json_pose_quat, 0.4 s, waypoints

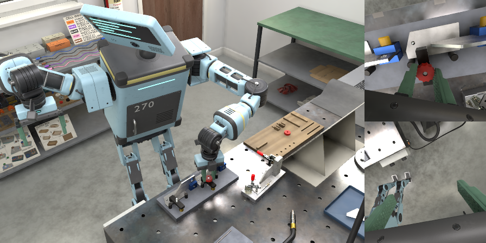R 336 -482 426, 0 0 -100, 0 -100 0, 110. L 455 69 67, 0 0 -100, 22 98 0, 29. Base. Camera 1329 -505 1125, -71 37 -59, 48 88 -2
{"right": {"position": [0.336, -0.482, 0.426], "rotation": [0.000, -1.000, 0.000, 0.000], "gripper": 0.110}, "left": {"position": [0.455, 0.069, 0.067], "rotation": [0.001, -0.111, -0.994, 0.000], "gripper": 0.029}, "base": [0.000, 0.000, 0.000]}

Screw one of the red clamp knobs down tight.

{"right": {"position": [0.337, -0.482, 0.425]}, "left": {"rotation": [0.001, -0.392, -0.920, -0.001], "gripper": 0.000}}
